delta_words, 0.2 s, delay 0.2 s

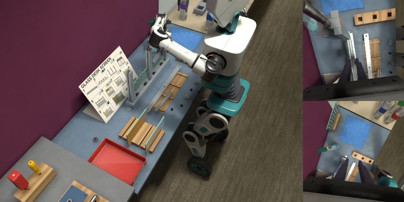R 202 990 1623, 0 100 0, 97 0 -25, 39. L 52 1190 1420, 0 100 0, 87 0 -49, 18. Base. Camera 2108, -1 77 64, 100 1 0

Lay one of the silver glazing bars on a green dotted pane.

L left 9 away 6 tipaway 0 close 18 B500500500
